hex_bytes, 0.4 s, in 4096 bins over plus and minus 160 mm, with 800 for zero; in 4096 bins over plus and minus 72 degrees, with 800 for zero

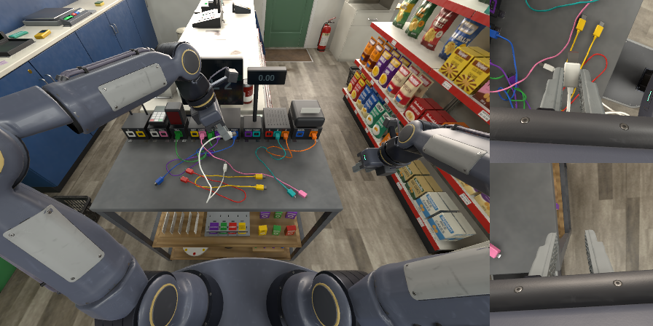R 382 496 368, 0 94 34, 100 0 1, 31. L -58 382 412, 33 94 9, 27 0 -96, 17. Base. Head 0 52. Camera 1506, 0 79 62, 100 0 0

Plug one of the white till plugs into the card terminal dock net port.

7FC7F27F6800800800B7D7F18007FA800800800FFF7FDAD1800800800
